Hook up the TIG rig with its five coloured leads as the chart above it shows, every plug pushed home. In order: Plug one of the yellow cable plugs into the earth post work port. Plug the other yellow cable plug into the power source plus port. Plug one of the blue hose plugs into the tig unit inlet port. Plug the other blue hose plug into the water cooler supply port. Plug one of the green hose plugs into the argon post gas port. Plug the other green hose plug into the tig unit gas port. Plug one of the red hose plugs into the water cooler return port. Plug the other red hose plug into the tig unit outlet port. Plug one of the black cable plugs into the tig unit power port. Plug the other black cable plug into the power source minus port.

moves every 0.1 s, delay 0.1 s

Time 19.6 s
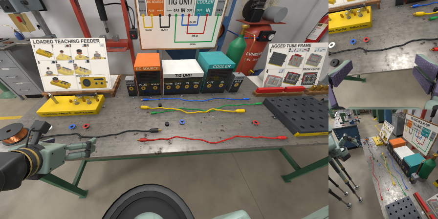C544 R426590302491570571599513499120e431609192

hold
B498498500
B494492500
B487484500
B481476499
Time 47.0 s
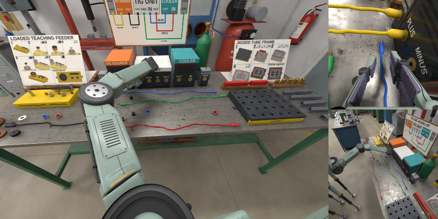C544 R438611416429568517499474597028e449561321

R477511500
R481510501
R484509501
R487509502
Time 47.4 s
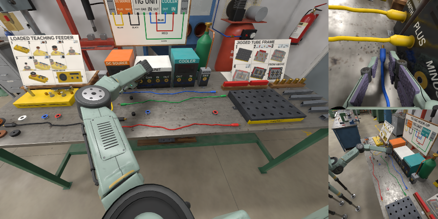C544 R430616416429568517498474597024e446564320

R488509502
R490509501
R494505500
hold
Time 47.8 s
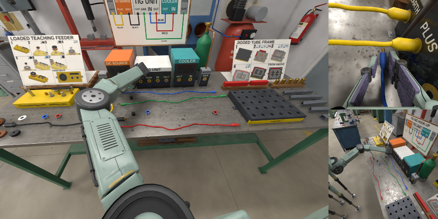C544 R426619416429568517498475597024e445566319

hold
R500500500500500500476
hold
hold
hold
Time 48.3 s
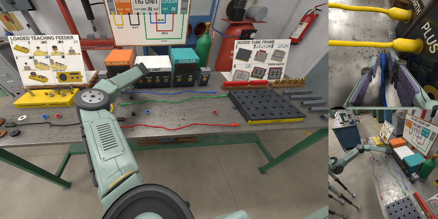C544 R426619416429568517498474597016e445566319

hold
hold
hold
hold
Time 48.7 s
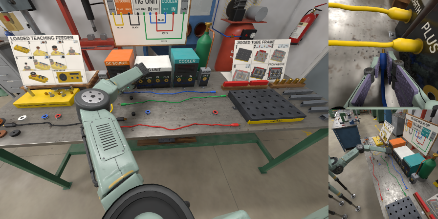C544 R426619416429568517498474597014e445566319

hold
hold
R505495499499504500500
R511489498499509500500
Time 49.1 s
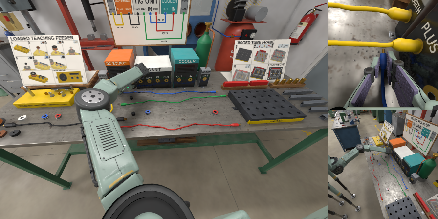C544 R427619416429568518500475597014e445565319

R516482497498514500500
R519478495497517500500
R518473491497518500500
R514469486497518501500
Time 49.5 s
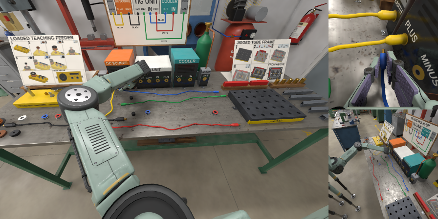C544 R434610414434569531522478595014e438557312

R511464482496519502500
R510463480496519502500e478480467
R512466482497519502500e478490469
R515469484497519502500e481494473
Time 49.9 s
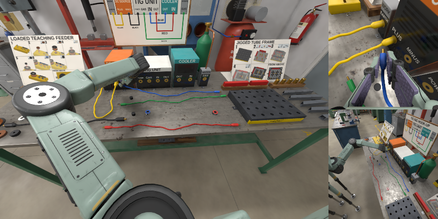C544 R439595406443568546548483586014e430549299

R520476489497519502500e485503481
R525481492497519502500e489505487
R530488496497519502500e493504492
R534491499498519502500
